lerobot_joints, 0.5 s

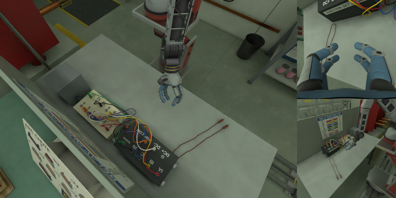R joints -45 47 132 1 -34 137, 528 378 157, 42 41 -81, 5 -90 -43, 40, tips 18 -28 146, 18 28 147, -18 28 147, -18 -28 147. Torso joints 591. Base. Camera 862 500 830, -36 -28 -89, -64 77 1
{"j1.pos": -45.4, "j2.pos": 46.5, "j3.pos": 131.8, "j4.pos": 1.2, "j5.pos": -34.3, "j6.pos": 137.2, "grip.pos": 31, "thumb_x.pos": 18.2, "thumb_y.pos": -28.0, "thumb_z.pos": 146.3, "index_x.pos": 18.4, "index_y.pos": 27.6, "index_z.pos": 146.7, "middle_x.pos": -18.4, "middle_y.pos": 28.1, "middle_z.pos": 146.5, "ring_x.pos": -18.4, "ring_y.pos": -28.3, "ring_z.pos": 146.6, "t1.pos": 591.4, "forward.pos": 0.0, "left.pos": 0.0, "turn_left.pos": 0.0}

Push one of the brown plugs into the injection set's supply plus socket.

{"j1.pos": -56.5, "j2.pos": 48.5, "j3.pos": 112.8, "j4.pos": 5.6, "j5.pos": -0.5, "j6.pos": 146.8, "grip.pos": 32, "thumb_x.pos": 18.1, "thumb_y.pos": -28.0, "thumb_z.pos": 146.2, "index_x.pos": 18.4, "index_y.pos": 27.9, "index_z.pos": 146.8, "middle_x.pos": -18.4, "middle_y.pos": 28.1, "middle_z.pos": 146.5, "ring_x.pos": -18.4, "ring_y.pos": -28.5, "ring_z.pos": 146.5, "t1.pos": 591.3, "forward.pos": 0.0, "left.pos": 0.0, "turn_left.pos": 0.0}
